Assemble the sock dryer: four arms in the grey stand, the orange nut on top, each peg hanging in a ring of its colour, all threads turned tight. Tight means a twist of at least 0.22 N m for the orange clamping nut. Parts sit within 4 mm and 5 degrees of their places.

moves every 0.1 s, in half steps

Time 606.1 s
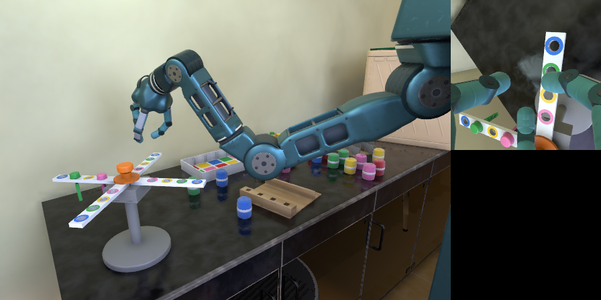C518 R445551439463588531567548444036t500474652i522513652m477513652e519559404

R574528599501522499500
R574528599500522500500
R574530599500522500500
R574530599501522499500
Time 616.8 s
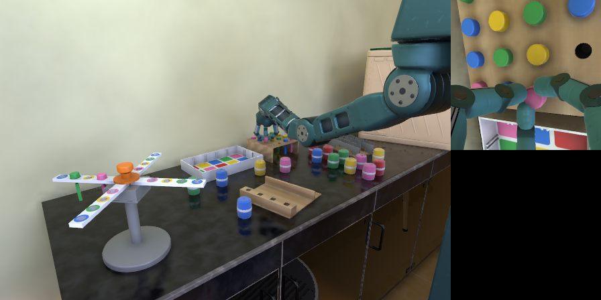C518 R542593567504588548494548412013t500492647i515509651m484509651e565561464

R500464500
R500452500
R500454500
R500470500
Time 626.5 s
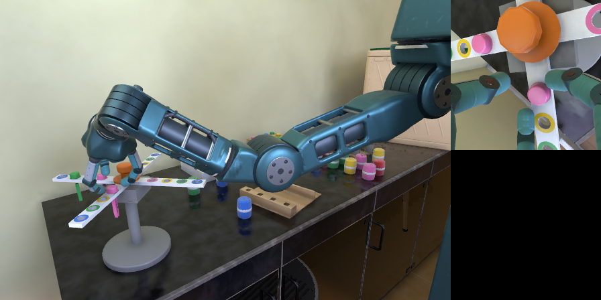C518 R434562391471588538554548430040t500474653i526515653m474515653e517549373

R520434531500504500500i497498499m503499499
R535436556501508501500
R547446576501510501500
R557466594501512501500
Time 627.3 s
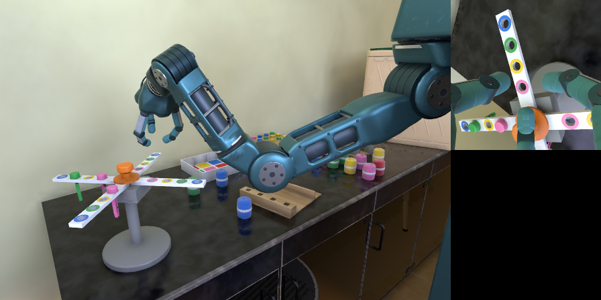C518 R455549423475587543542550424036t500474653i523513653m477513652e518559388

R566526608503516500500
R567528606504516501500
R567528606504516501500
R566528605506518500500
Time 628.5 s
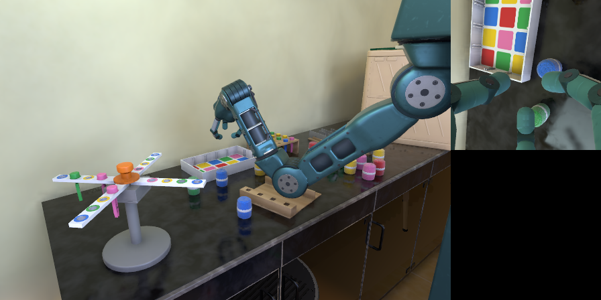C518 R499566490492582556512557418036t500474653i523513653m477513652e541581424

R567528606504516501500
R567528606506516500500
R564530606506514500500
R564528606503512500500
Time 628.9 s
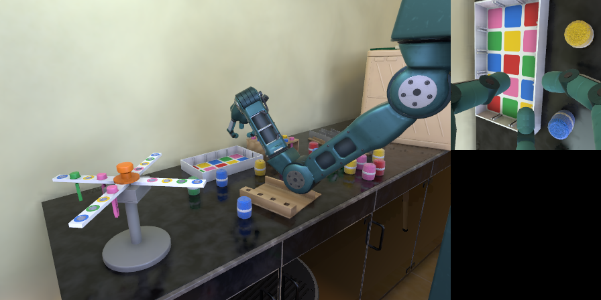C518 R514572512498581559503559419036t500474653i523513653m477513652e550583434

R566528605503512500500
R567528606506514500500
R567528606506514500500
R567528606504512501500
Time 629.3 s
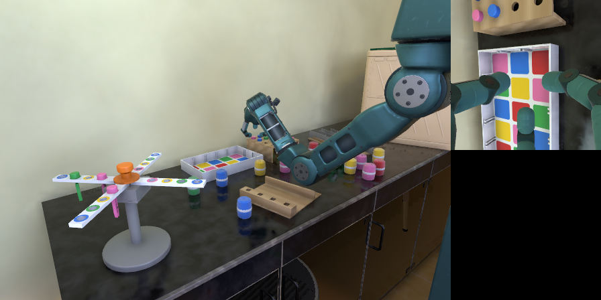C518 R529579535504580560495561421036t500474653i523513653m477513652e558582443

R566528605503510500500
R561524598503510500500
R552522587503510500500
R542518569503508500500
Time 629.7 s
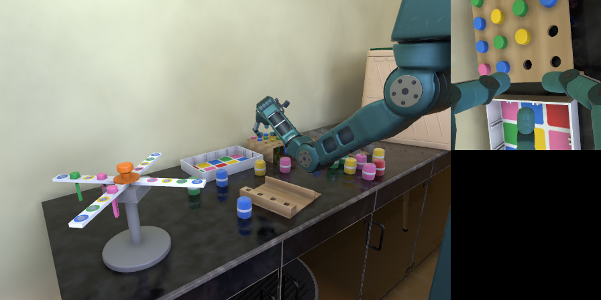C518 R543584555509579561489561422036t500474653i523513653m477513652e564576453

R531512552503504500500
R520508536503502500500
R515506525503502500500
R510502518
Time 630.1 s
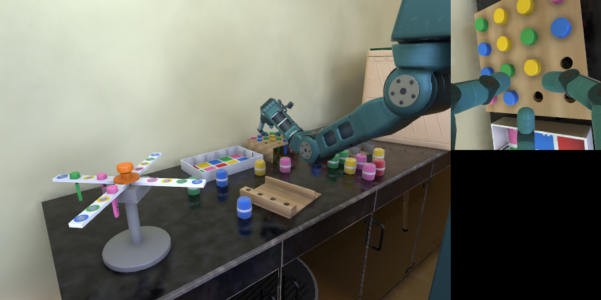C518 R548587563511578562487563423036t500474653i523513653m477513652e566572457

R507502513500502500500
R504502507
hold
hold
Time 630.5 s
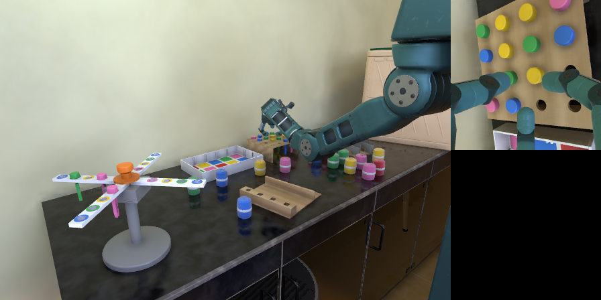C518 R549587565511578562486563423036t500474653i523513653m477513652e567571458

hold
hold
hold
R497500500
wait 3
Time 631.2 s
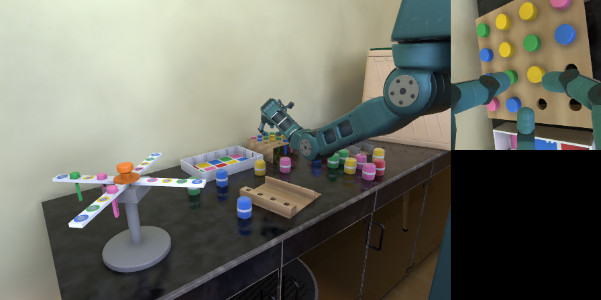C518 R549587565511578562487563423036t500474653i523513653m477513652e566571458

R502510513
R506522525
R508526532
R508526532
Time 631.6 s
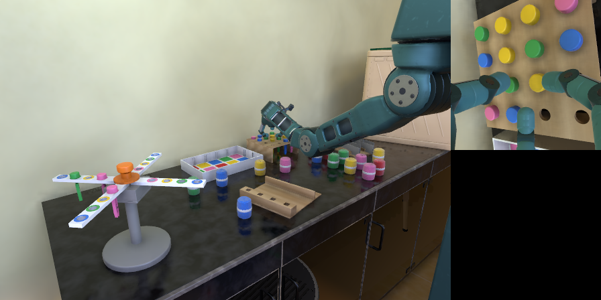C518 R550591569511578561487562423036t500474653i523513653m477513652e567568461

R505524521
R502524507
R500522500
R500518500
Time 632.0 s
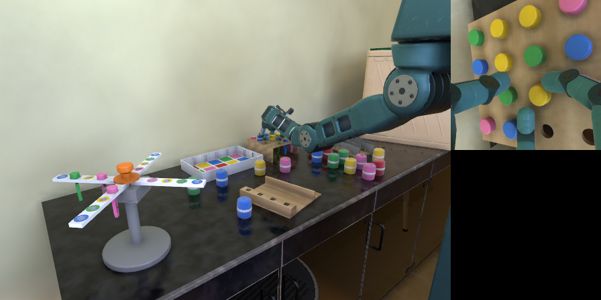C518 R551595572511578562486562423036t500474653i523513653m477513652e567565462

hold
hold
R500506500500500500500
Rt500503500i498499500m502499500
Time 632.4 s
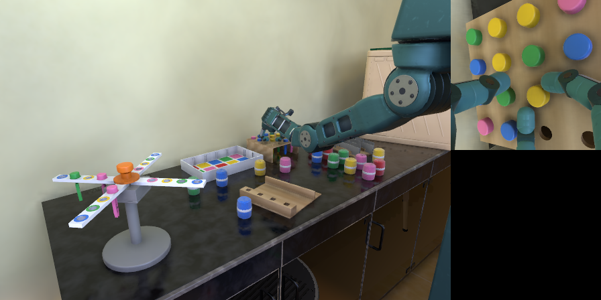C518 R551596572511578562487563424035t500474652i522513652m478513652e567565462

Rt500509500i493496500m507496500
Rt500512500i490494500m510495500
Rt500502500i498499500m501499500
Rt500504498i494497497m506497497
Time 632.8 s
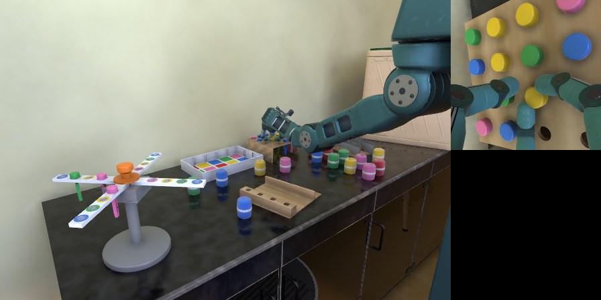C518 R551596572511578562487563423021t500483653i517510653m483510652e567566462

Rt500507495i489493493m511493493
Rt500511494i485491491m515491491
Rt500507496m514492492
Rm514492493
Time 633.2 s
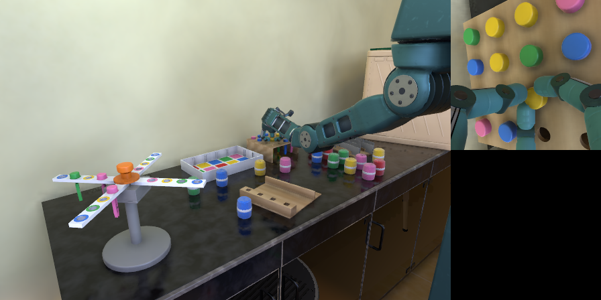C518 R551597572511578562487563423013t500493647i516509651m484509651e567566462

Ri486492493
hold
hold
hold
hold
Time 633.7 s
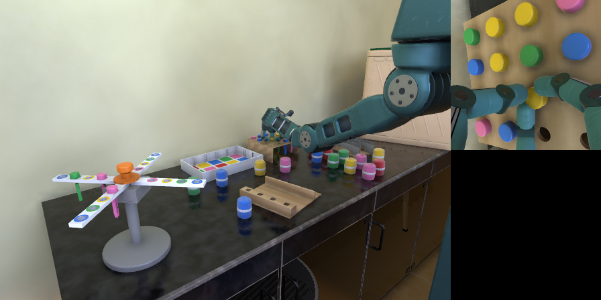C518 R551597572511578562487563423012t500493646i516509651m484509651e567566462

hold
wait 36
R500496500
R500492500
R500490500
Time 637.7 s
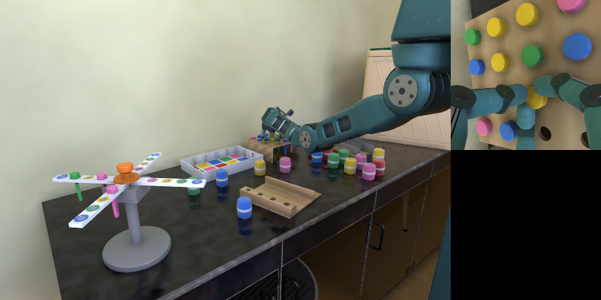C518 R551596572511578562487563423012t500493646i516509651m484509651e567566462

R500490500
R500490500
R500490500
R500490500
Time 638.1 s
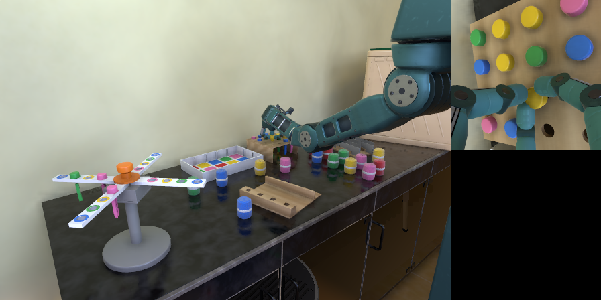C518 R551594572511578562487563423012t500493646i516509651m484509651e567565462

R500488500
R500476500
R500464500
R500454500
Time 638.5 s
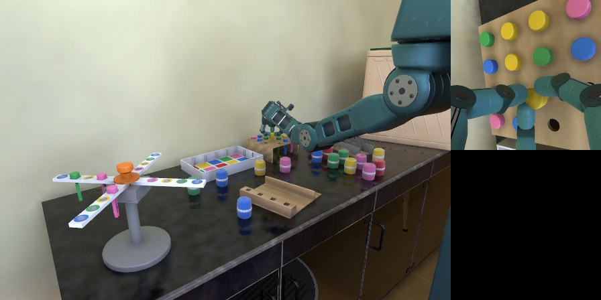C518 R551589572511578562486563423012t500493646i516509651m484509651e567565463

R500452500
R500468500
hold
hold
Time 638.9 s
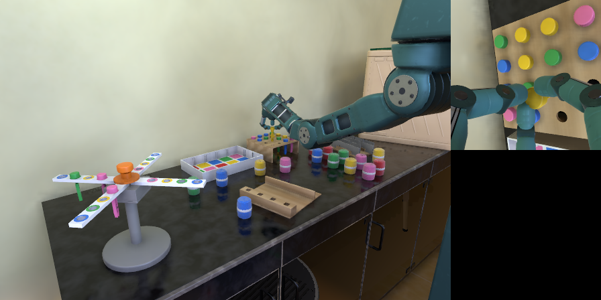C518 R551583572511578562487563423012t500493646i516509651m484509651e567563464

R500500500
hold
R501498499
R500482500
R497462497
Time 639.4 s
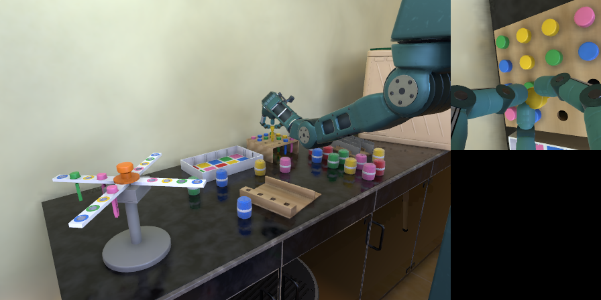C518 R551580572511578562486563423012t500493646i516509651m484509651e567563464

R486446483500498500500
R472442462500494500500
R451448436500490500500
R433460413500488500500
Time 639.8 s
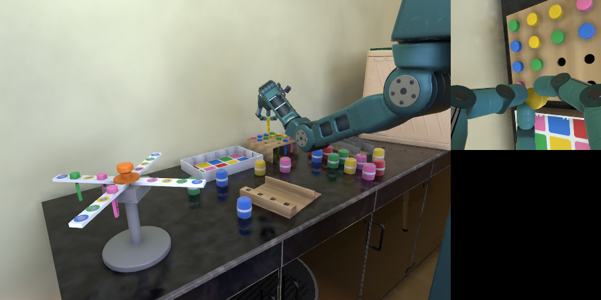C518 R543569563507578562490563423012t500493646i516509651m484509651e564564461

R425468402500484500500
R423474398500482500500
R422476400499482499500
R422478400499482499500
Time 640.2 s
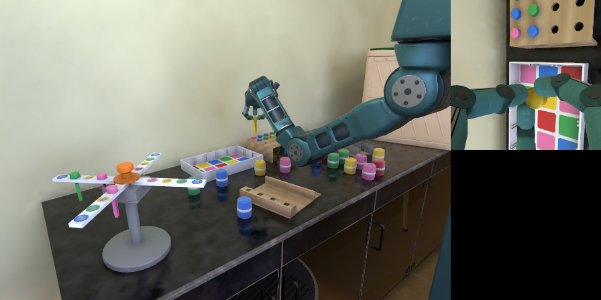C518 R526563542500577563500563423012t500493646i516509651m484509651e556572452

R422476400500482500500
R420478398500482500500
R422476400499480499500
R422476400499480499500
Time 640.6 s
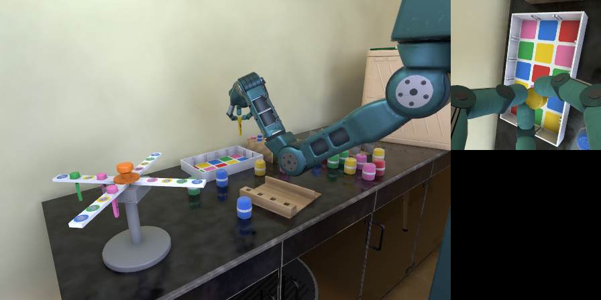C518 R509558521491577563512563423012t500493646i516509651m484509651e548575442

R423476401499480501500
R423476401499478501500
R423476401500478500500
R423476401499478499500
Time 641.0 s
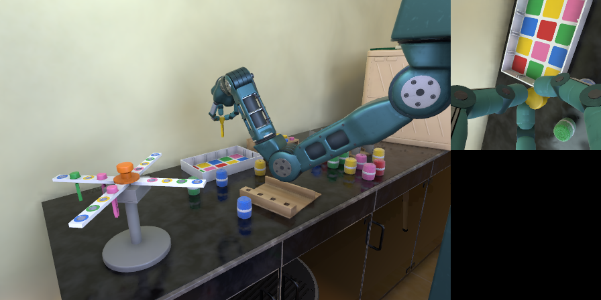C518 R492553500482577561523563426012t500493646i516509651m484509651e539574433

R422476400499478499500
R422474400499476501500
R422476400499476501500
R423476401500478500500
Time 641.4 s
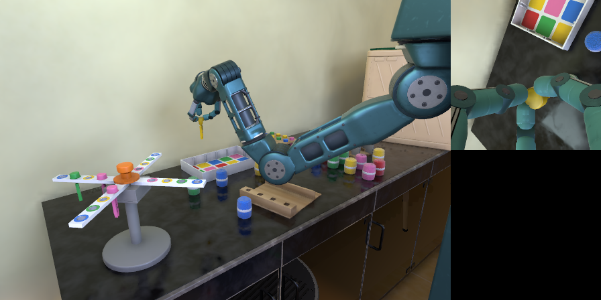C518 R474548479472578556535563431012t500493646i516509651m484509651e531571423

R423476401500478500500
R423478401500478500500
R422480400499478501500
R422482400499478501500
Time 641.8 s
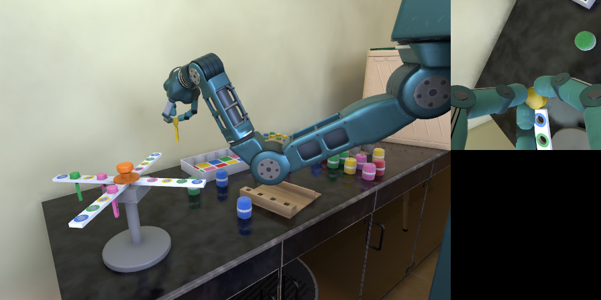C518 R457544459463578551545563437012t500493646i516509651m484509651e524565411

R422484400500478500500
R422486400500478500500
R422488400500480500500
R422490400499480501500
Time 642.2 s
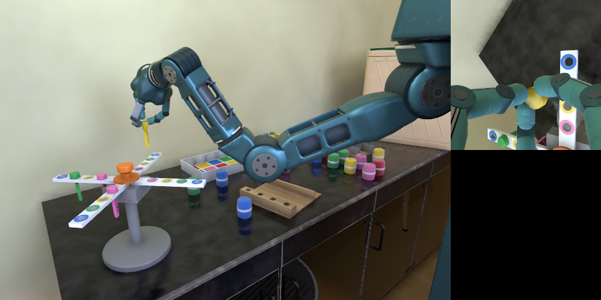C518 R440541438457578545555563445012t500493646i516509651m484509651e518558400

R422492400499480501500
R422494400499482501500
R428496405501484501500
R433500413501484501500
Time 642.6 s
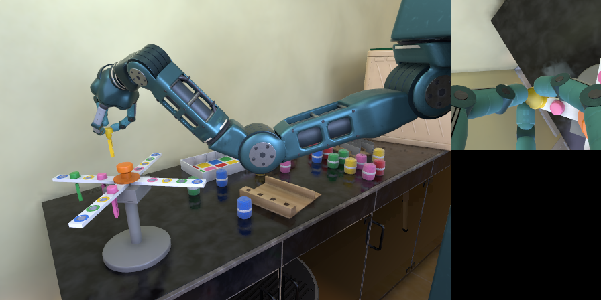C518 R423540417451578540561563452012t500493646i516509651m484509651e514548390

R446504432499486501500
R460504450499490501500
R474504467499494501500
R481502476499496501500
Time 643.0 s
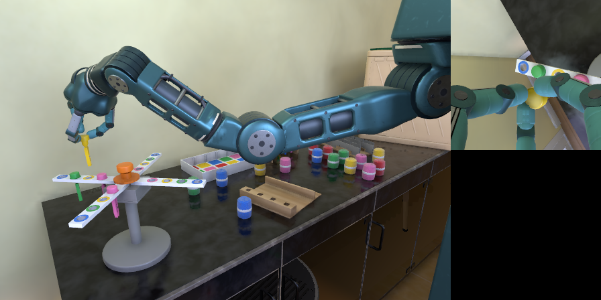C518 R415541407449578536564563455012t500493646i516509651m484509651e513541385

R487500482
R490500487500498500500
R493502493
hold
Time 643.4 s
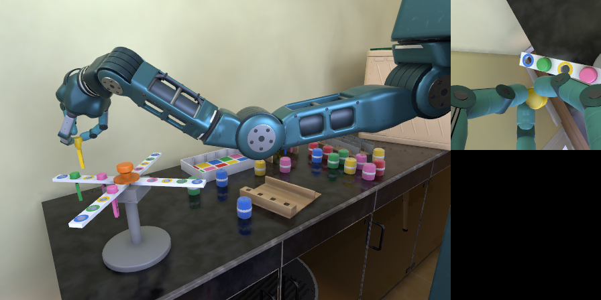C518 R413542405448578535564563456012t500493646i516509651m484509651e512538384

hold
hold
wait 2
R504498501
hold
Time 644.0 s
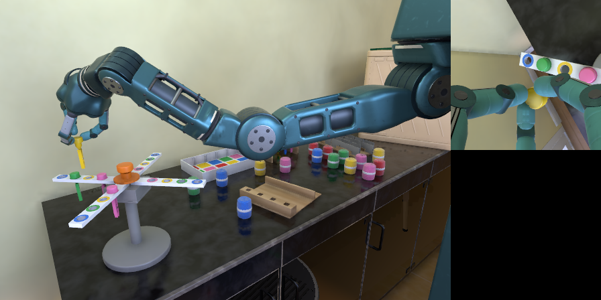C518 R413541405448578535564563456012t500493646i516509651m484509651e512539384

R501500501
hold
hold
R496510516
R492522528t500501500i484491491m516491491
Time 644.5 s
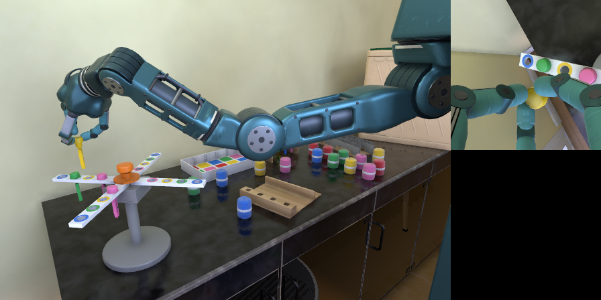C518 R413542406448578536564563456012t500493646i516509651m484509651e512539385

R492530531
R495530520
R497526509
R500520500
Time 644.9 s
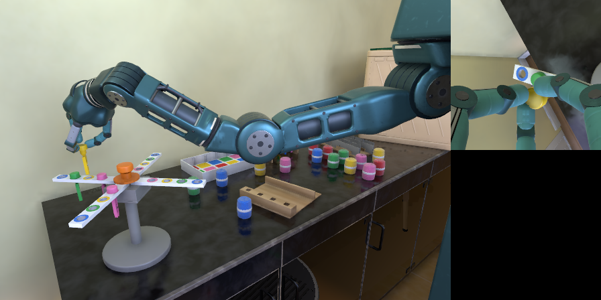C518 R412548411448578535564563456012t500494646i515509651m484509651e513542387

R501520499
R501520499
R500514500
hold
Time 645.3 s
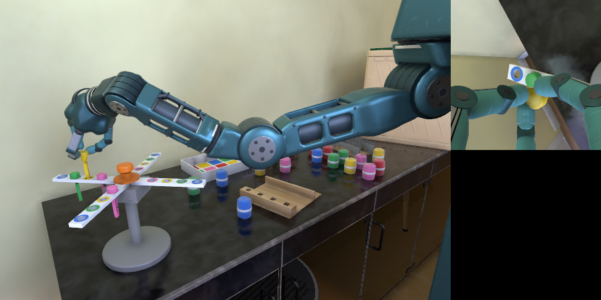C518 R412552411448578535564563456012t500494646i515509651m484509651e513545387

hold
hold
R500520500
R500542500
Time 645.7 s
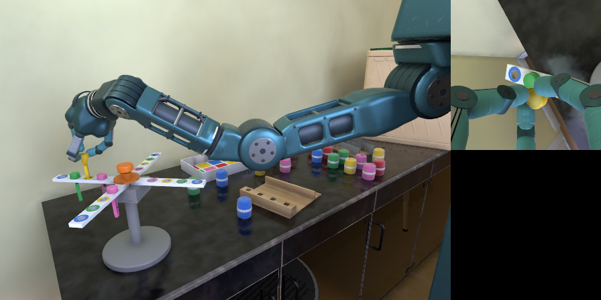C518 R412555411448578535564563456012t500494646i515509651m484509651e513546387

R500552500
R500544500
R501534501
R500524500
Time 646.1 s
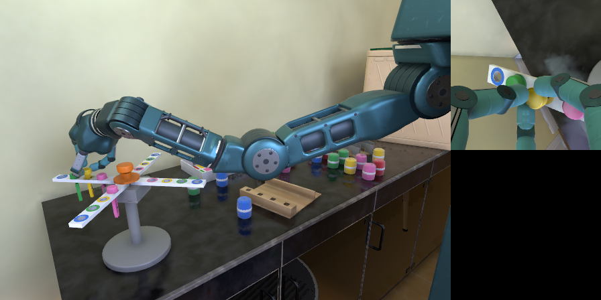C518 R412563411448578535564563456012t500494646i515509651m484509651e515551387

R499522501
R499522501
R496528501
R494530503
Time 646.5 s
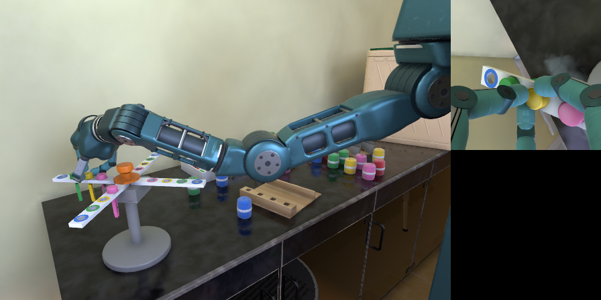C518 R412566411448577536564563456011t500494646i515509651m485509651e516552388

hold
R496522501
R496522501
hold
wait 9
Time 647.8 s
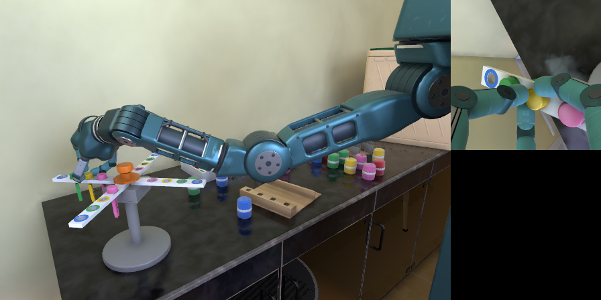C518 R412566411447577536564564456011t500494646i515509651m485509651e516552388

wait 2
R497510500
R500500500
R500498500t500496502i489494495m511494495
Rt500487504i499499499m501499499
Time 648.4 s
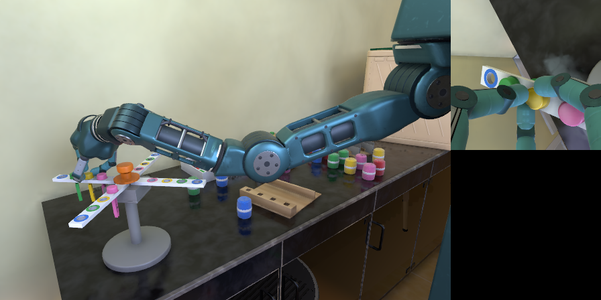C518 R412566411448578535564563456012t500493647i516509651m484509651e516552388

R500500500t500482505i506503501m494503501
Rt500485504i507504501m493504501
Rt500492502i507504501m493504501
R500498500i503502501m493504502
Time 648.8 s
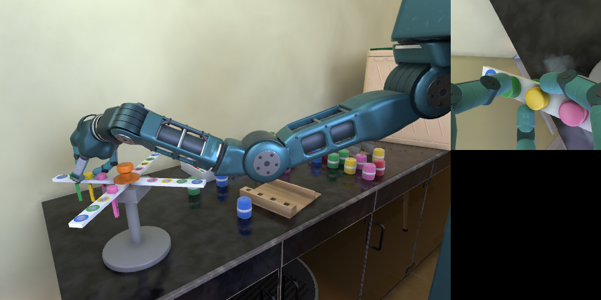C518 R412566411448578535564563456032t500475652i522513652m481511651e516552388

R500482500
R501460504i499500500m497502502
R514446520500502500500m501499500
R530446540500506500500
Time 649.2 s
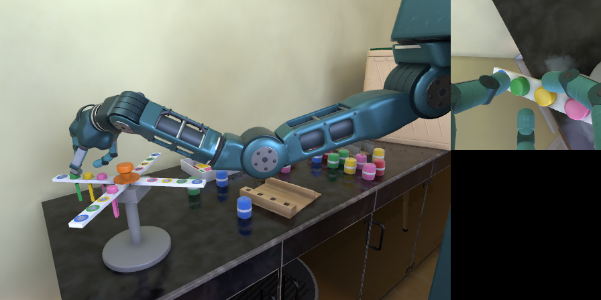C518 R413559412448578536564563456037t500474652i523513653m476514653e515550388

R551462568500510500500
R568478591500514500500
R577492602500516500500
R577498602500516500500
